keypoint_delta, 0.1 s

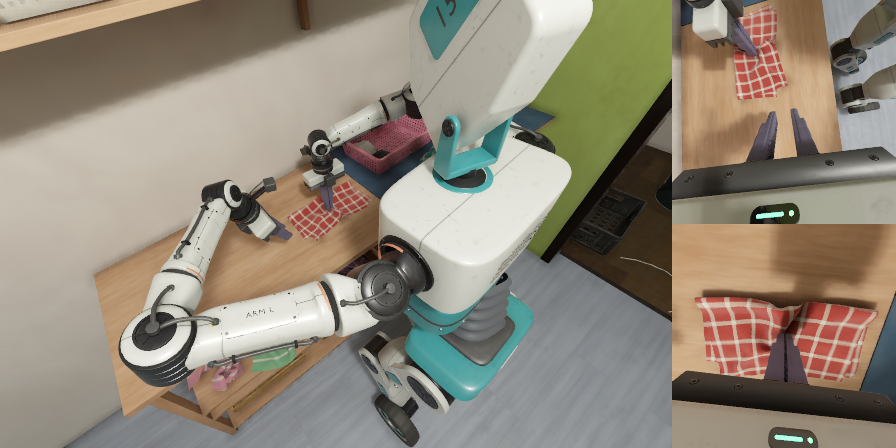R -94 751 750, 0 100 0, 84 0 55, 2. L -204 632 539, 25 89 37, 63 14 -77, 24. Base. Camera 773, -7 75 66, 100 9 0

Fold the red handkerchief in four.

R500500500467499477533500522 L500500500 B500500500
